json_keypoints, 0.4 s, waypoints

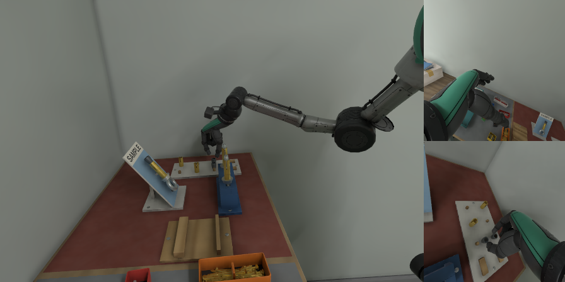R 493 -577 67, 1 0 -100, 65 -76 0, 13, tips 15 27 124, 15 67 125, 6 44 74, -10 40 66, -21 39 60. L 393 118 569, 49 -63 -60, -82 -56 -8, 96, tips 15 12 123, 21 -106 124, 4 -106 125, -13 -107 122, -28 -104 102. Base. Camera 532 255 398, -4 -94 -33, -100 7 -7
{"right": {"points": [492.5, -577.7, 186.6, 482.3, -564.5, 66.5, 504.1, -589.9, 66.6], "thumb": [15.1, 26.8, 123.9], "index": [15.3, 66.9, 125.2], "middle": [6.1, 43.6, 74.5], "ring": [-10.0, 40.1, 66.1], "little": [-20.9, 39.1, 59.5]}, "left": {"points": [334.3, 193.5, 640.7, 345.6, 85.1, 563.9, 441.0, 150.3, 573.5], "thumb": [15.0, 12.0, 123.1], "index": [21.1, -105.7, 124.2], "middle": [4.0, -106.2, 125.3], "ring": [-12.6, -106.9, 121.5], "little": [-28.1, -104.4, 102.2]}, "base": [0.0, 0.0, 0.000]}

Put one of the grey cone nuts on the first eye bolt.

{"right": {"points": [492.8, -577.8, 180.7, 482.0, -564.0, 60.7, 504.9, -590.7, 60.7], "thumb": [14.8, 26.0, 124.0], "index": [15.0, 68.1, 125.3], "middle": [6.2, 43.8, 73.9], "ring": [-10.0, 40.1, 66.4], "little": [-21.0, 39.7, 59.5]}, "left": {"points": [334.2, 193.5, 640.7, 345.4, 85.2, 563.9, 440.9, 150.4, 573.5]}, "base": [0.1, -0.1, 0.000]}
